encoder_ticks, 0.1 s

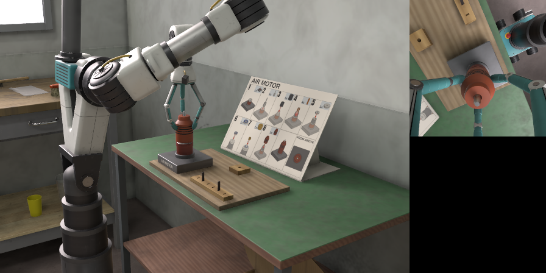R joints 130 27 -113 118 -65 72 138, 369 -7 974, 0 0 -100, -55 83 0, 54, tips 0 -33 199, 29 16 199, -28 17 199. Torso joints 285. Camera -433 -1378 1424, 52 80 -30, 84 -54 0
3524,2352,763,3393,1308,2863,3613,54,0,-33,199,29,16,199,-28,17,199,285

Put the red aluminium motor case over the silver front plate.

3530,2351,755,3394,1312,2856,3667,39,0,-18,196,9,4,193,-9,3,193,285
